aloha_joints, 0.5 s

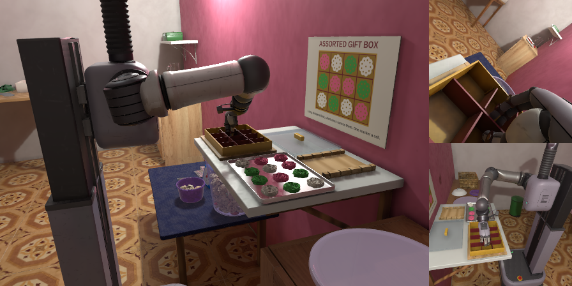R joints 99 4 70 89 -64 -32 -21, 399 227 30, -2 7 -100, -4 100 7, 15, tips 13 26 105, 20 53 105, 6 53 105, -8 34 55. Torso joints 700. Base. Camera 102 -879 382, 20 93 -32, 97 -22 -4
[1.736, 0.068, 1.220, 1.548, -1.125, -0.554, -0.359, 0.18, 0.013, 0.026, 0.105, 0.020, 0.053, 0.105, 0.006, 0.053, 0.105, -0.008, 0.034, 0.055, 0.700, 0.000, 0.000, 0.000]

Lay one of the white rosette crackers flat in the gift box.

[1.798, 0.083, 1.262, 1.563, -1.079, -0.605, -0.351, 0.18, 0.013, 0.026, 0.105, 0.021, 0.054, 0.105, 0.006, 0.053, 0.105, -0.008, 0.034, 0.055, 0.700, 0.000, 0.000, 0.000]
